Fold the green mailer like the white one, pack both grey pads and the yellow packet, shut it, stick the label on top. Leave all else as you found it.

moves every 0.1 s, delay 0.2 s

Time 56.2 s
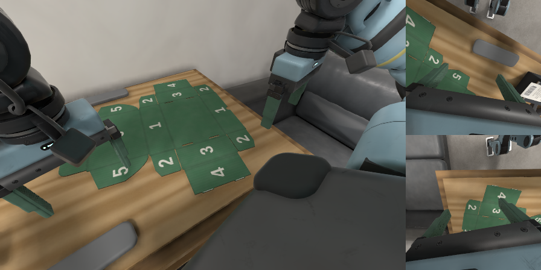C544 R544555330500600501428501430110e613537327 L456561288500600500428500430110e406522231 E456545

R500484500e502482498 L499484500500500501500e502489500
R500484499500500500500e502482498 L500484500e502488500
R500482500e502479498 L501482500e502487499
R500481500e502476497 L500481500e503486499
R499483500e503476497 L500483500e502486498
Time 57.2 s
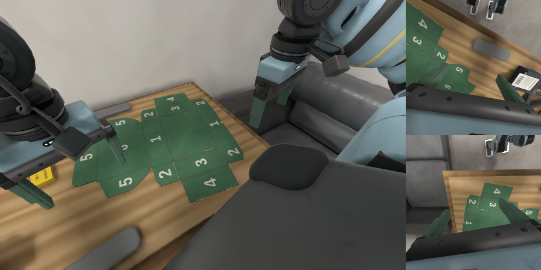C544 R540558334500600501428501430110e610535329 L451565292500600499428500430110e405530235 E456545

hold
E504501
E523505
E553512
E587520
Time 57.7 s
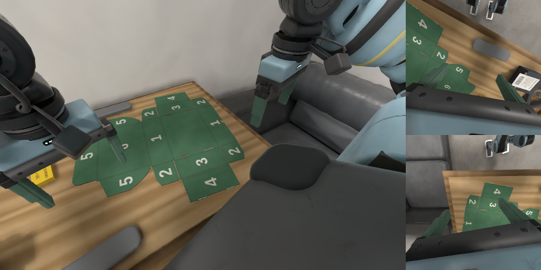C544 R540558334500600501428501431110e611535329 L452564292500600500428500431110e405530235 E456545

E612526
E623529
E616527
E592522
E556513
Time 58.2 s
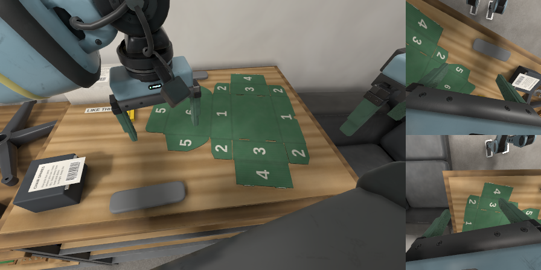C550 R581556309500600501405501468110e642533274 L482562309500600500405500468110e416528278 E481551

hold
hold
hold
hold
hold
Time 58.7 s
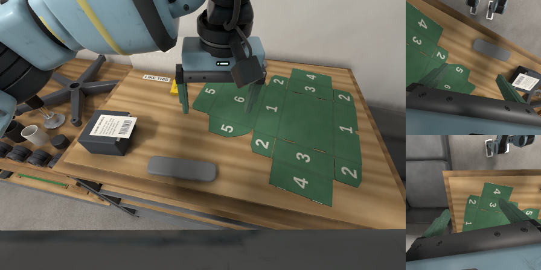C555 R601555281501600501400501500110e647532228 L508561313500600500400500500110e435527305 E500555

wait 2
B500497498
B500493496
B500487493
L502500500 B500482490
B500477487
B500473484
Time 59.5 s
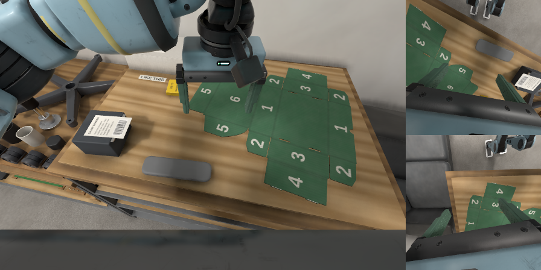C555 R601554281501600501400501500110e647531228 L508561313500600500400500500110e434527304 E500555

B500470482
B500468481
B500466480
B499465480
B499464479
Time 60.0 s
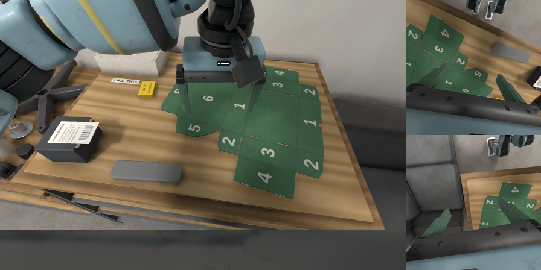C555 R601555281501600501400501500110e645532229 L508561313500600500400500500110e432527304 E500555

B500464479
B500465480
B500467481
B500470483
B500474484
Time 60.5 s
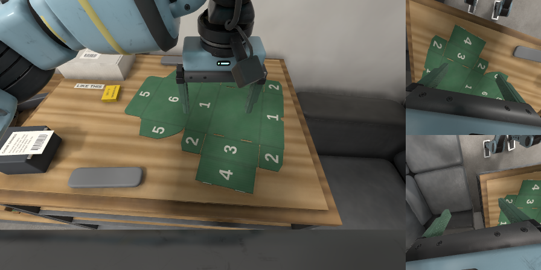C555 R601555281501600501400501500110e645532229 L508561313500600500400500500110e432527304 E500555

B500478487
B500482489
B500487493
B500492496
hold
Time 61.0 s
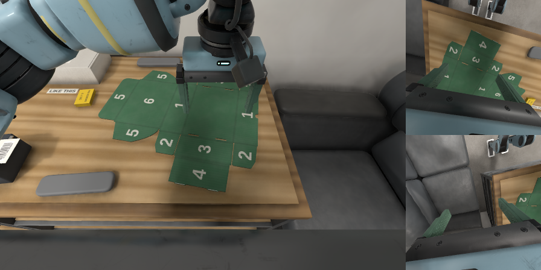C555 R601555281501600501400501500110e646532228 L508561313500600500400500500110e433527304 E500555

hold
hold
hold
R501501501500500501500
R501502502500501502500
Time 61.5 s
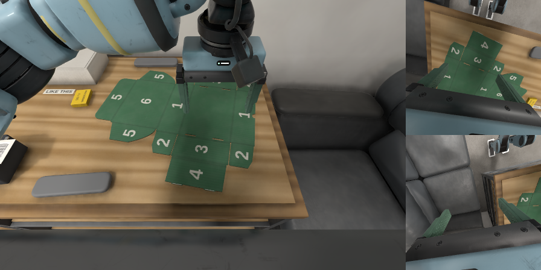C555 R601555281501600501400501500110e648532228 L508561313500600500400500500110e435527305 E500555

R500503503500502502500
R500505504500503503500
R500506506500503504500
R501507507500504505500
R500508508499505506500
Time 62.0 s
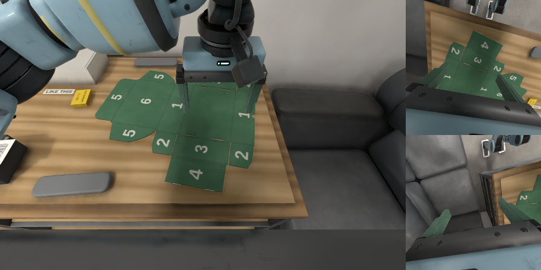C555 R601556282497600501400497503110e647534228 L508561313500600500400500500110e435527305 E500555

R499510510499505507500
R498512512499505507500
R497513514499505508500
R496514515499505508500
R494515516499504508500
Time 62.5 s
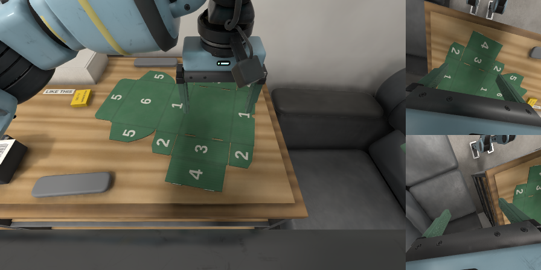C555 R601562288484599500402484513110e647538228 L508561313500600500400500500110e435527305 E500555

R492517518499504508500
R489518520498504508500
R487518521498504508500
R484518522498503508500
R481519523497502507500
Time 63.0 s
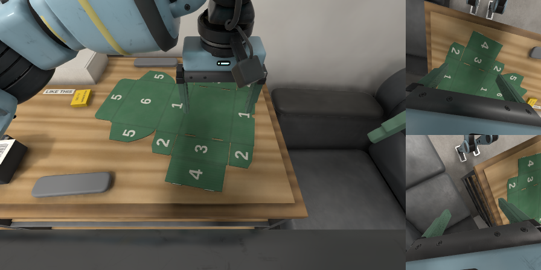C555 R596571298469595498407470521110e647531230 L508561313500600500400500500110e435527305 E500555

R478519524497502505500
R475519525497501504500
R473518524497500504500
R472517524497499503500
R471516523498499501500
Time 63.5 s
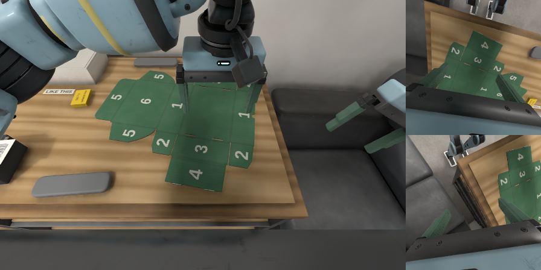C555 R586580310460591494411463526110e640511245 L508561313500600500400500500110e435527305 E500555

R470516522498499499500
R470515521498498498500
R471514521499497496500
R473513520500498495500
R475511518500498494500
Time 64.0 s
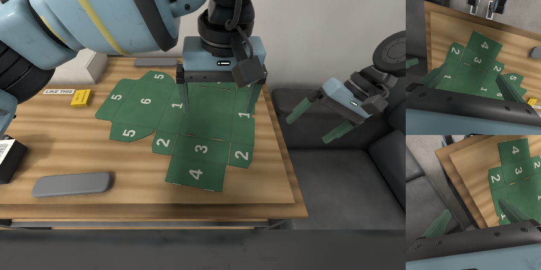C555 R569590323460591488410464525110e627507268 L508561313500600500400500500110e435527305 E500555

R478510517501498493500
R482509517502498492500e479507521
R485508517502498491500
R488508516502499491500
R490505516503499491500
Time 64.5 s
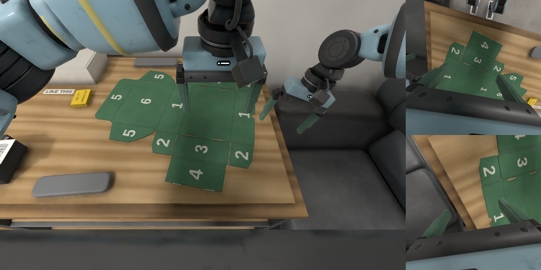C555 R557596333473596488405476521110e612507284 L508561313500600500400500500110e435527305 E500555

R493504514504499491500
R497503514504499492500
R499502514504499492500
R500501513503500492500
R500500511503500493500
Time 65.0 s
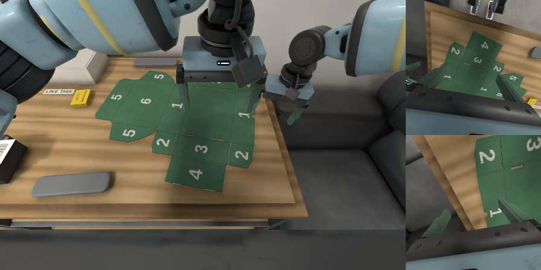C555 R552598342490599493402491518110e604512291 L508561313500600500400500500110e435527305 E500555

R501500509503500494500
R502499508503500495500
R502499507502500496500
R501500504502500498500
R500500502501500499500e513584497
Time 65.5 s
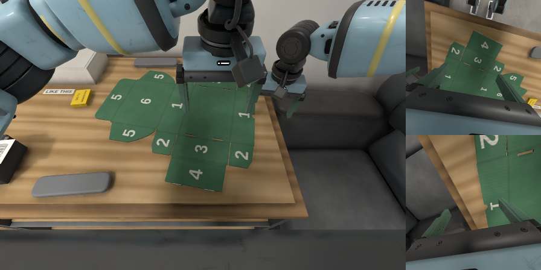C555 R553598347502600498402502518110e603521294 L508561313500600500400500500110e435527305 E500555

R500499501e513566498
R508500502500502499500
hold
hold
hold
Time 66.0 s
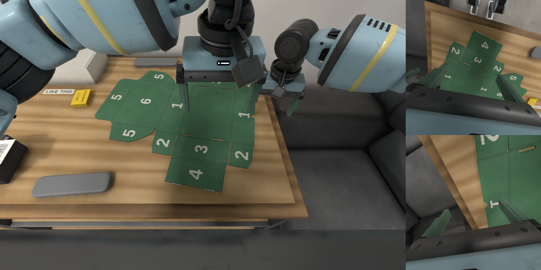C555 R553598348503600499402503518110e606539294 L508561313500600500400500500110e435527305 E500555

R500500500
R504498500500500499500
R508495501501501498500
R512492501502501498500
R517490501502501497500e508487495
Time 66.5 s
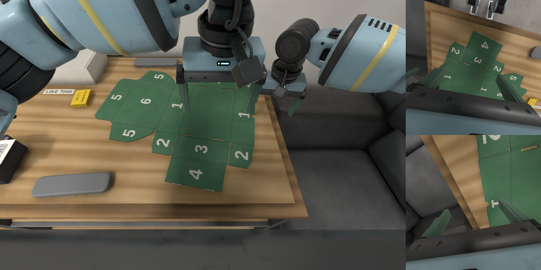C555 R554598348504600500402505518110e606539294 L508561313500600500400500500110e435527305 E500555

R521488500502501496500e510482493
R524486500502502496500e512481491
R529484499502502496500e514481489
R532481497503502495500e515480487
R535480495503503495500e517479484
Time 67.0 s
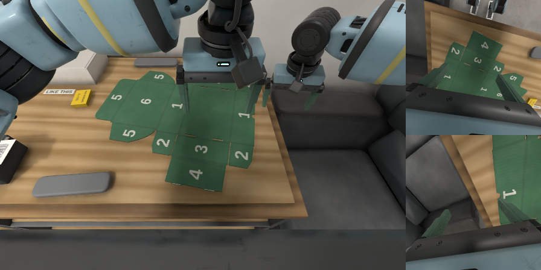C555 R565591348511599503403510521110e611532290 L508561313500600500400500500110e435527305 E500555

R537480493502504495500e517479482 Le499500500
R540480491502505495500e518479479
R541478488502506496500e520480475
R541479484502506496500e520482473
R540481481501506497500e519482471
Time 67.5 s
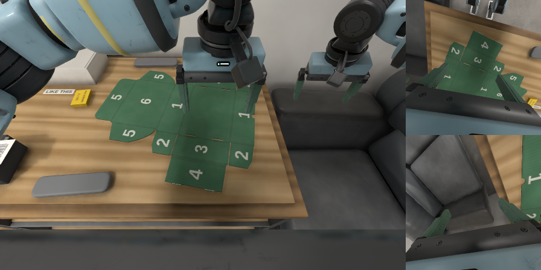C555 R586580344520598507406517529110e621520281 L508561313500600500400500500110e435527305 E500555

R539483478501506499500e520485468
R537485476501506500500e520489466
R534489474501506501500e518493467
R530492473500506502500e517497466
R527494473500506503500e517502466
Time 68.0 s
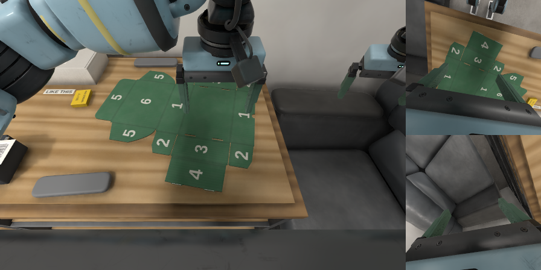C555 R607571333523597508410519540110e632512264 L508561313500600500400500500110e435527305 E500555

R522498474501505504500e516505466
R517501475501503506500e514508468
R512503477501502507500e513512469
R507505479501502508500e511515473
R502507482501501508500e509517477
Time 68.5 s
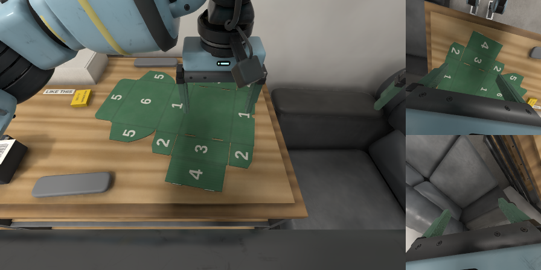C555 R619569318515598508413510548110e641514245 L508561313500600500400500500110e435527305 E500555

R497508484501500509500e508520479
R493509487501498509500e507522482
R489509489501497509500e505523487
R485509492502497509500e503523491
R483509494502496509500e502523493
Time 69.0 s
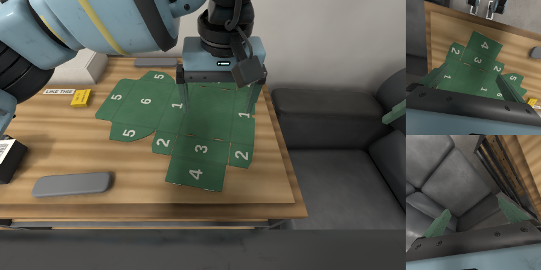C555 R619573310501599510412496547110e646524232 L508561313500600500400500500110e435527305 E500555

R481507496502495509500
R480506497502495508500e501519497
R480505498502495507500e500521500 Le500502499
R480504499502495507500e499520502
R481502500502495506500e499516503
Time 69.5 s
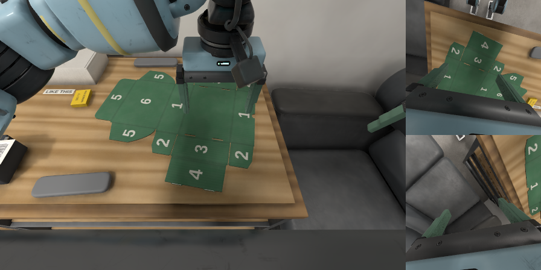C555 R609578307482597514411478539110e647536229 L508561312500600500400500500110e435527305 E500555

R482503500501495506500e499515503
R485502500501495505500e499512503
R487499501502496503500e499508503
R489501500501497502500e499508503
R493500500501498502500
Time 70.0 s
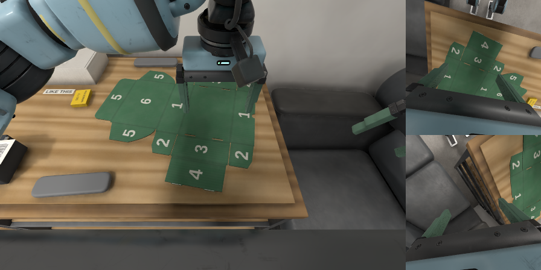C555 R600579307471595514410468530110e647545230 L508561313500600500400500500110e435527305 E500555

R496500500
hold
hold
hold
hold
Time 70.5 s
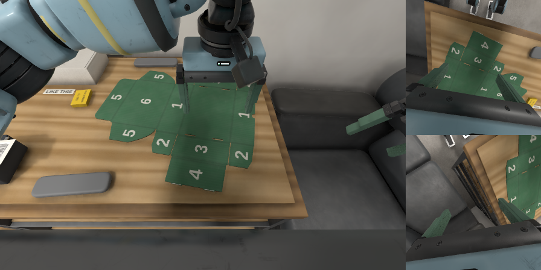C555 R596579307468594515410465527110e646547231 L508561313500600500400500500110e435527305 E500555

hold
R501500500
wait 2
R494504507500500500460e496516511 L515500492492494489500e495501500
R488508514500500500460 L531499485485487478500e492513501
R483510518500499500460 L537495484480483473500e490525501
R482511519499499497460 L540486484476480471500
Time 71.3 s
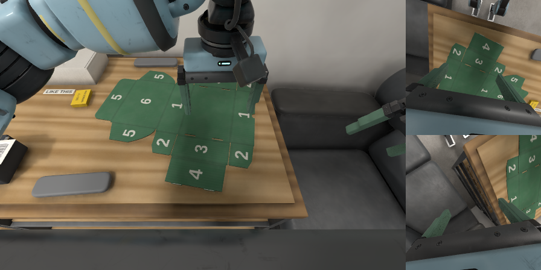C555 R596580308468594515410465527105e646550233 L510561311506600495400506497110e434527305 E500555

R481511520498498495460 L540475486472477470500
R481513520498498495460 L536468492469476471500
R481513521498498495460 L532461501468475473500
R481512520498499494467e483509531 L526457509467475475500
R481512520499499494500e484503529 L520455517465475476460
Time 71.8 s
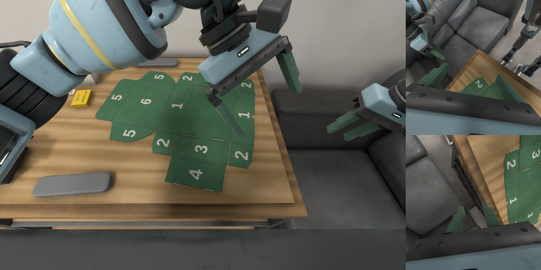C555 R587586317472595512408470526041e637565251 L529554304556577470420540454110e430544305 E500555

R481512520499498495500e485499527 L514455527463476478460
R481512520498498495500e484497526 L508457535463476479460
R480513519498499495500e481499526 L502462543462476480460
R480512519499499495500e481497525 L496467549462477481460
R480513518498498494500e481497524 L491474554462477482460
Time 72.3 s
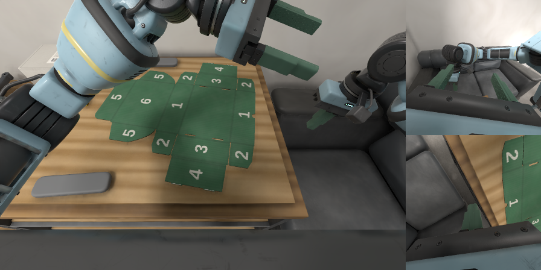C555 R576593329483598507405482524000e627566267 L541528315595518476474511404079e428556302 E500555

R481512516498498495500e479499522 L487482554464479484460
R483509512499499496500 L486491545471483487460
R486507510500499497500 L487497537476486490460
R488507508499499497500 L488500534478487491464
R490506507499499497500 L489500530481489492500e478448503
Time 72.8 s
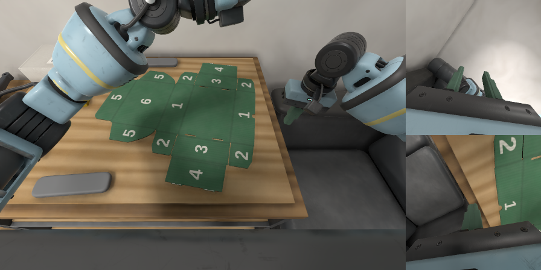C555 R565599338492600503403492522000e617566279 L536516342598485515506451413036e422558301 E500555

R491505506e492497508 L489503524485492493500e481439500
R492504505500500499500e494494507 L488504521486493494500e488444498
R493504505500500498500e494494507 L488505523486492495500e495459497
R492504505499499498500e492496508 L489507522486493496500e500471497
R492504505499499498500 L490507521487493495500
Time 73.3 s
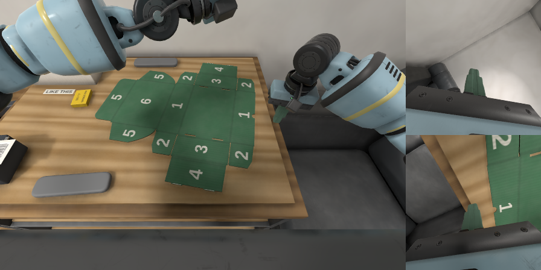C555 R560602342496600502402496521000e611566285 L531517356590481539511423437000e412533301 E500555

R489506507499499498500 L485514528480489493500
R483509511499499497500 L478525538471485490500
R484509510499499496500 L471534543466481488500
R491507505 L468545541462479487500e512475497
R498505502 L468552534460478487500e515477498
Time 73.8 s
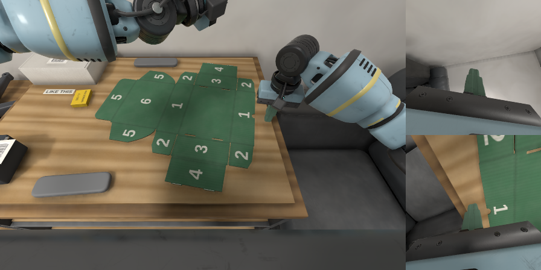C555 R555605346500600500402500519000e603565290 L524523369581486557510407464000e413521300 E500555

R501504500 L469558525460478488500e517479498
R500503500 L471558516462479489500e520479498
R500504499 L475556507466481491500e523480498
R500504499 L480553500469483493500
L484545495473485494500
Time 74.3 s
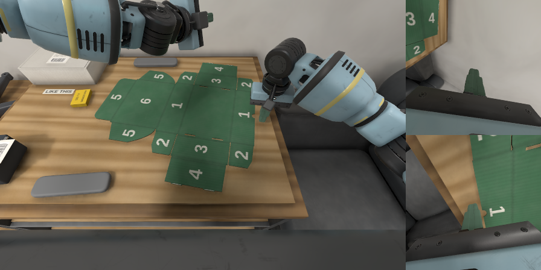C555 R552608348503600499402503519000e600565291 L507550387553523582487407535000e421510299 E500555

R500502500 L489533492478488496500
R500502500 L492527490482491497500
R500502500 L493526490484492497500
L492526490484491497500
R500502500 L492527487482490497500e505504502
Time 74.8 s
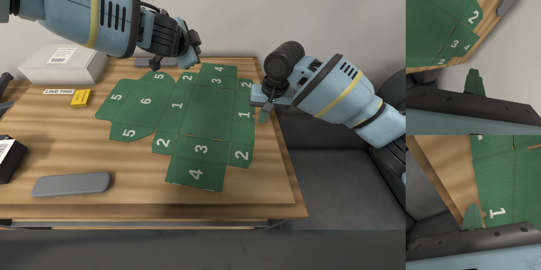C555 R552609347503600499402503519000e600566291 L498574386535558573464436568000e433502298 E500555

R500502500 L492532479478488497500e482522509
R500503500 L492538472473487497500e474534512
R499503500 L492538467470486497500e475540511
R500504500 L493539454464483498500e481542510
R500504500 L495539451465484498500e491535507
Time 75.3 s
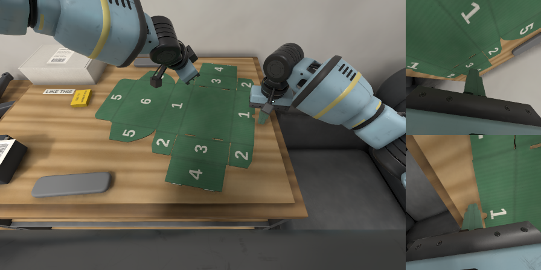C555 R552611348503600499402503518000e600567291 L493591376525582551444469577000e432509300 E500555

R500506500 L498538470478491499500e502526505
R500509500 L499536491
R500509501 L500526500
R500508500 L500515500
R500508499 L500509500
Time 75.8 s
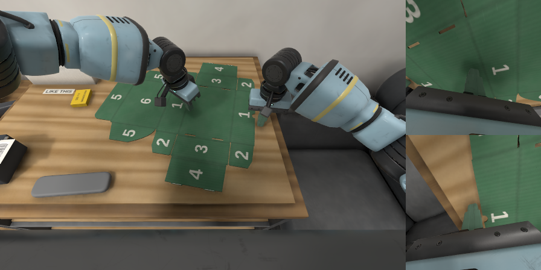C555 R552613347503600499402503518000e600568290 L491610359520597514429505570000e428526304 E500555

R500509499 L500506501
L500505501
hold
hold
R496506498 L500509501
R493503497 L500513501
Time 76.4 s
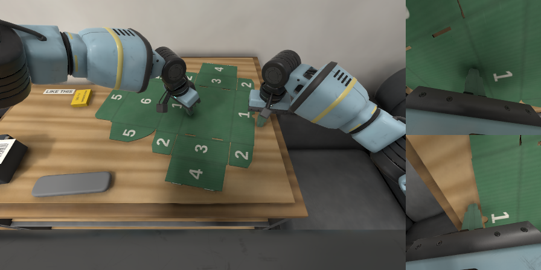C554 R552615348503600500402503519000e600568290 L491615359520597514429505570000e428529305 E500555

R489502497499499500500 L500514502
R489502500
R493502502
hold
hold
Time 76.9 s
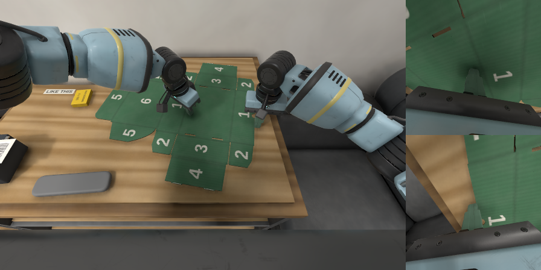C554 R549615347504600500402504519000e598569292 L491616360520597514429505570000e428529305 E500555

R492499503
R491496503
R490491503
R489487503
R487484504
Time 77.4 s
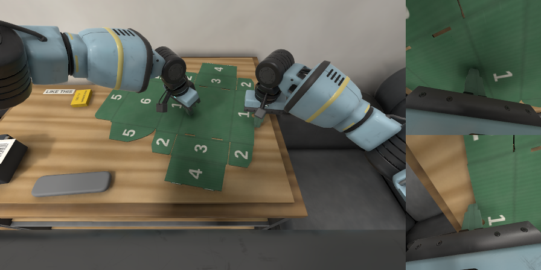C554 R549614347505600499402505519000e597569292 L490615360520597514429505570000e428529305 E500555

R485482504
R483482505e493490507
R481483505e491489507
R479484505e491487508
R477487506e490485509
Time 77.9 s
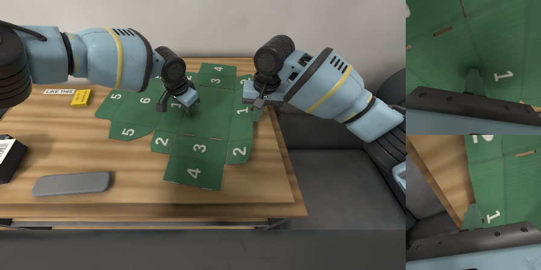C554 R546605348506600499402506519000e596565294 L490616360520597515429504570000e428529305 E500555

R476491506e487489509
R474494506
R474499506501499506500
R475503506501499509500
R477507505501499509500
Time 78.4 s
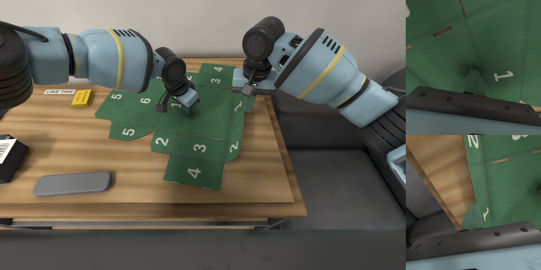C554 R537598350505600499402505519000e590558299 L490616360520597515429504570000e428529306 E500555

R478508505501499507500
R478507505501500506500
R478510505501500507500
R478514505501500508500
R480516505501500507500
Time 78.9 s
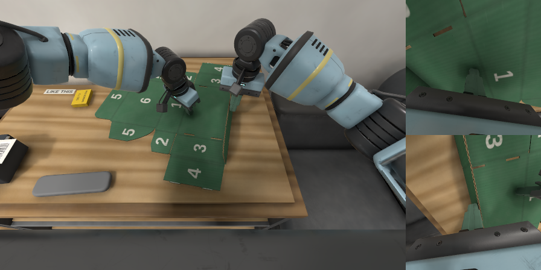C554 R526598352492600502402492518000e585560300 L490616360520597515429504570000e428529305 E500555

R488513503500499504500
R496507502
hold
hold
R510488500499500496500
R522473498498500491540
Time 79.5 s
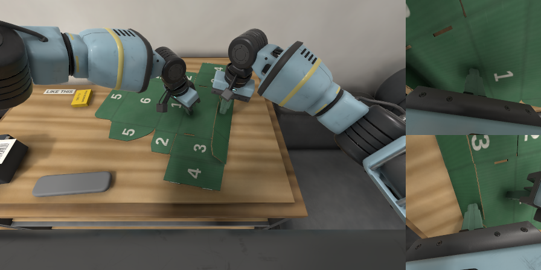C554 R519603353483598503403483517000e582564299 L490616360520597515429504570000e429529305 E500555

R530469497498500489540e511475505
R532476495497500489540e514475503
R523487498498500493540e511484501
R508499501499500498529e504494500
R501517502e502502499
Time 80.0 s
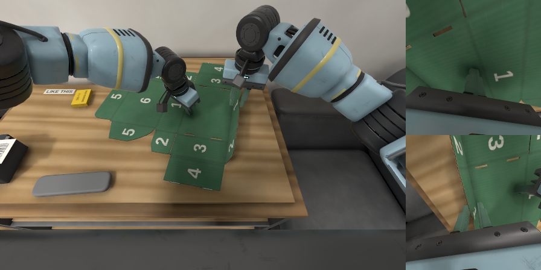C554 R530591351498600501402498518028e587555301 L490616360520597515429504570000e429529305 E500555

R500531502500500500490e502509497
R499535501
R497529502500500500469 L502512499
R495519502 L501504499
R494509503500500500468 L500493498
